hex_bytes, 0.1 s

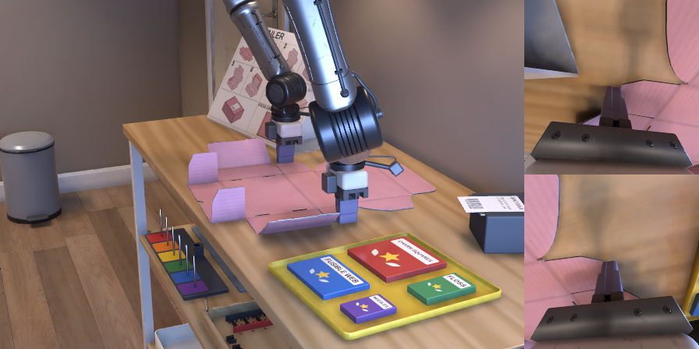R 161 633 1497, 2 100 -6, 29 -7 -95, 0. L 48 632 1865, -2 100 6, 29 6 -95, 0. Base. Camera 645, 0 34 94, 100 1 0

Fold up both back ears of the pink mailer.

8007FE7BF7C8804800FFF80080A7C383C7FC801FEA800800800
